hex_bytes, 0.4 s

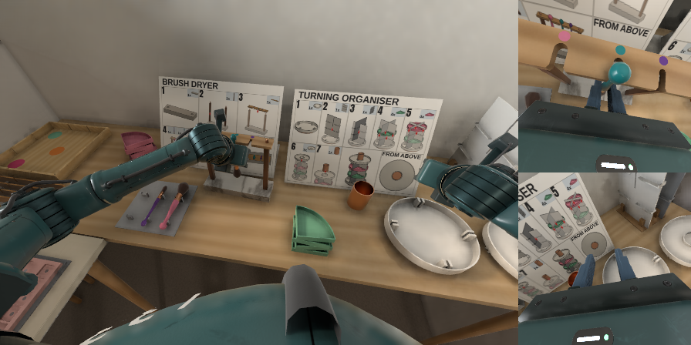R 405 363 342, 45 57 68, 83 2 -56, 37. L -67 432 471, 16 77 62, 97 0 -25, 12. Base. Head 10 46. Camera 575, 0 72 70, 100 0 0

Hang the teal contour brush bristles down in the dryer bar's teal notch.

800800800800800800AA18687FE882800800800FF5800800800800800
